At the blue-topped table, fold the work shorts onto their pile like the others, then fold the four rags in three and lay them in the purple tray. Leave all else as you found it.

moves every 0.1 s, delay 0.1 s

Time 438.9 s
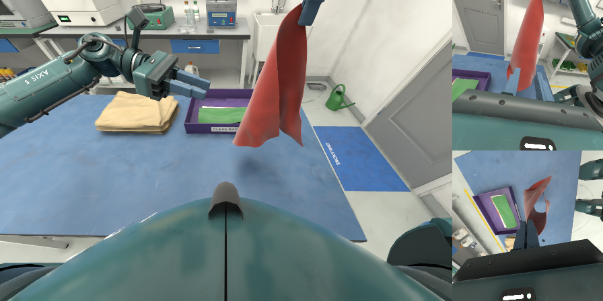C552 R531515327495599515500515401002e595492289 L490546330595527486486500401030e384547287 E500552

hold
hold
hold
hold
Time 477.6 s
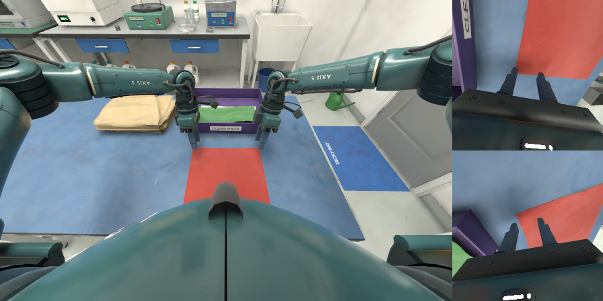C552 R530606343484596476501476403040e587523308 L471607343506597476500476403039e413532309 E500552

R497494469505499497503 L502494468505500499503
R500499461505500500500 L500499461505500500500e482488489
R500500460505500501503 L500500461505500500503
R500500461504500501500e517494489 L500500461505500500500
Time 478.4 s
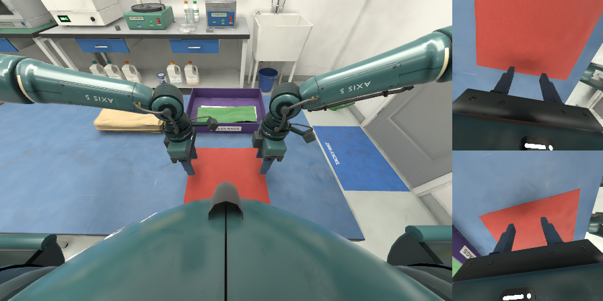C552 R528600315493600494500494400053e595510300 L473602314507600494501494400052e400523301 E500552

R500500464504500500500e503495496 L500501464504500500500
R500500477502500500500e503500498 L500500478502500500500
L500500492
R500500499500500500500
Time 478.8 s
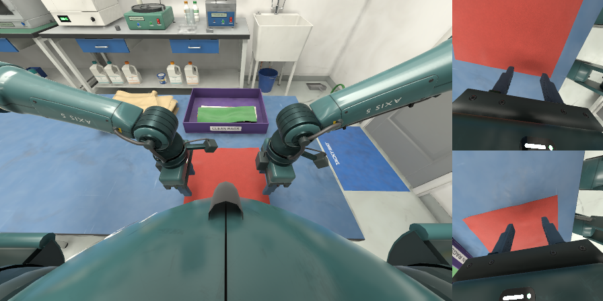C552 R528600302493600500500500400056e596508299 L473602301507600500500500400055e399522300 E500552

hold
R500500500
hold
hold
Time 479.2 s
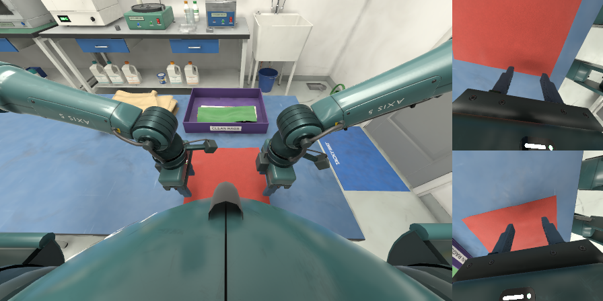C552 R528600301493600500500500400056e596508298 L473602300507600500501500400055e399521299 E500552

hold
L500501501
hold
hold
hold
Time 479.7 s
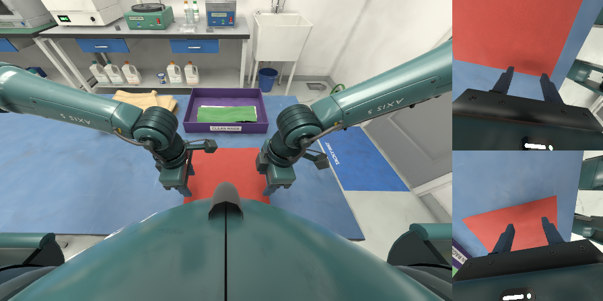C552 R528600301493600500500500400056e596508298 L473602301507600500501500400055e399522299 E500552

R499512503 L501512503500500501500
R498524506500500499500e494520513 L501524507
R499530508500500498500e493529515 L501530510500500501500
R499528507 L501527510
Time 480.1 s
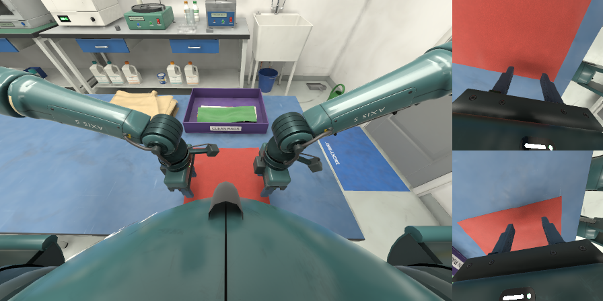C552 R527607302494600500500500400056e595512301 L474609302506600500501500400055e401525301 E500552

R499521504 L500520506501500501500
R500512501 L500512502
R500507500500499500500 L500508500500500500500
R500506500e502510501 L500506500
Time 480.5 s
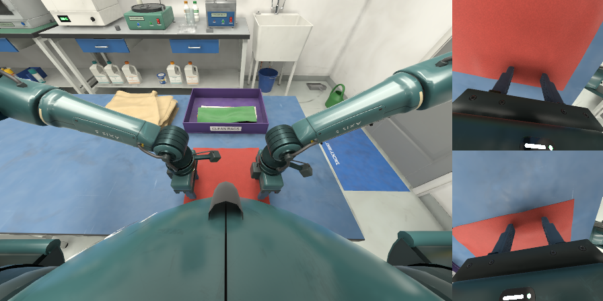C552 R527615304495600500500500400056e593519305 L474617304505600500500500400055e403530304 E500552

R500504500 L500504500
R500502500 Le502498501
hold
R500501500500500500497 L500503500500500500497
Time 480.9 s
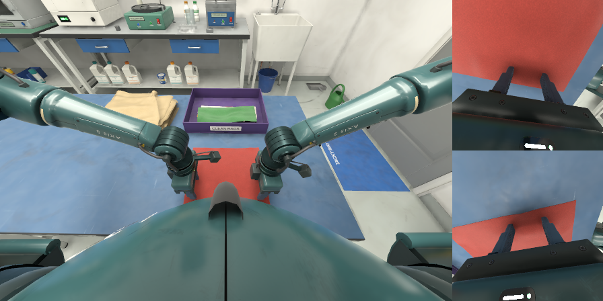C552 R527616304495600500501500400056e594522305 L474617305505600500500500400055e403530304 E500552

hold
R500501500500500500497
hold
R500501500500500500497 L500503500500500500496
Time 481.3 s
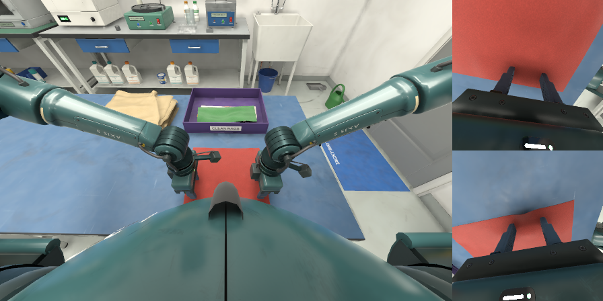C552 R527616304495600500501500400050e594522305 L474617305505600500500500400053e404529304 E500552

hold
R500501500500500500497 L499503500500500500497
hold
L499503500500500499497
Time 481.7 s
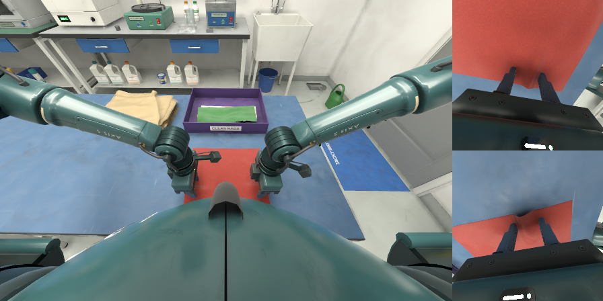C552 R527616304495600500501500400045e593522305 L474617305505600500500500400046e404529304 E500552

hold
L500503500500500500500
R501501500500500500497 L500503500500500501497
hold
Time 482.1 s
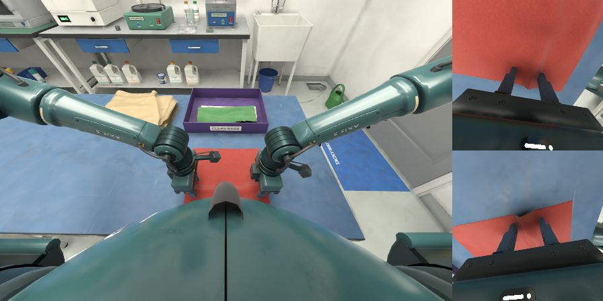C552 R527616304495600500501500400042e594522305 L474617304505600500500500400041e404529304 E500552

hold
hold
R500501500500500499497 L499503500500500499497
hold
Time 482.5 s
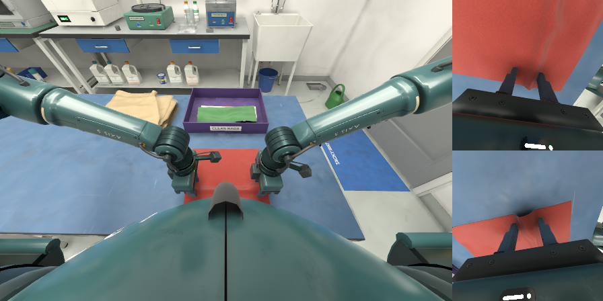C552 R527616304495600500501500400039e594522305 L474617305505600500500500400038e404529304 E500552

hold
hold
R500501501500500500497 L499503500500500500497
hold
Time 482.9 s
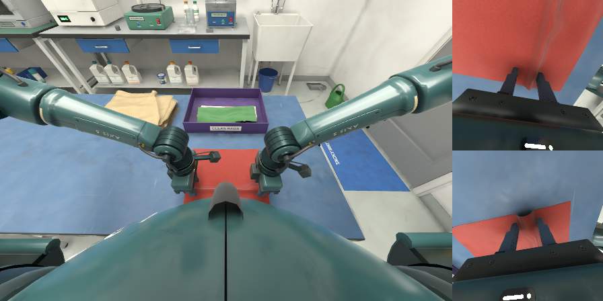C552 R527616304495600500501500400036e593522305 L474617304505600500500500400036e403529304 E500552

L499503500500499500497
hold
hold
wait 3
L499503500500500500503
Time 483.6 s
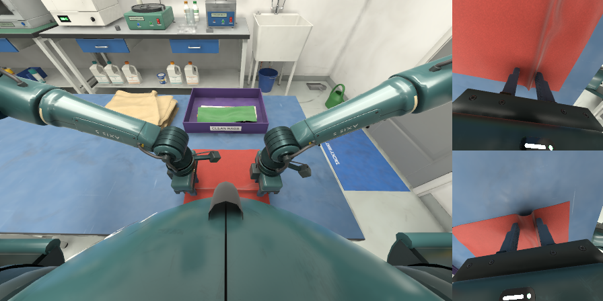C552 R527616304495600500501500400036e593522305 L474617304505600500501500400033e403529304 E500552

hold
hold
L500503500500500501497
hold
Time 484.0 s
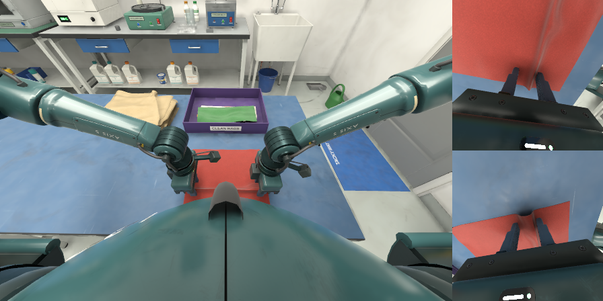C552 R527616304495600500501500400036e593522305 L474617305505600500501500400035e403529304 E500552

L499503501500500500500
R500501500
hold
hold
L500503500500500500503
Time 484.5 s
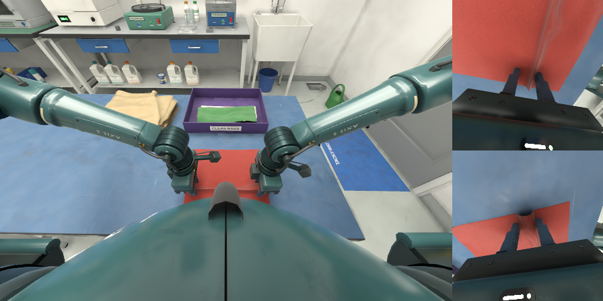C552 R527616304495600500501501400036e593522305 L474617305505600500500500400033e404529304 E500552

hold
hold
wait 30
R500501500500500500496 L499503500500500500496
hold
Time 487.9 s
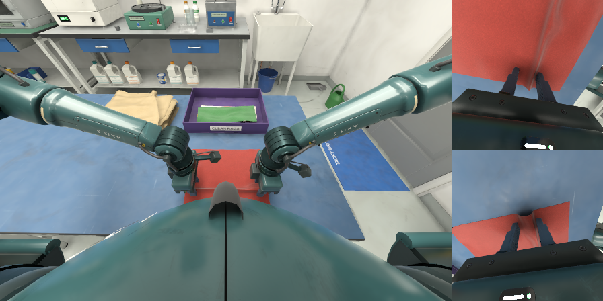C552 R527616304495600500501500400036e593522305 L474617305505600500500500400036e404529304 E500552

hold
hold
R500501500499500500497 L499503500500500500497
L499503500500500500497
